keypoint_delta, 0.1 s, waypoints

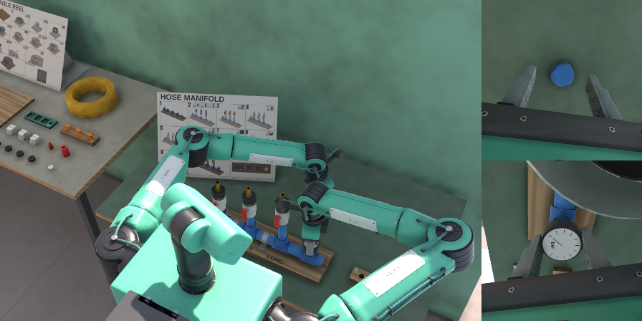R 146 1343 964, 0 100 0, 21 0 98, 48. L 207 1388 1187, 19 98 10, 43 1 -90, 65. Base. Camera 1443, -3 71 70, 100 5 0

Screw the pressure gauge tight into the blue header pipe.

R501501499497500487502499515 L500500500502501496498501504 B501499500
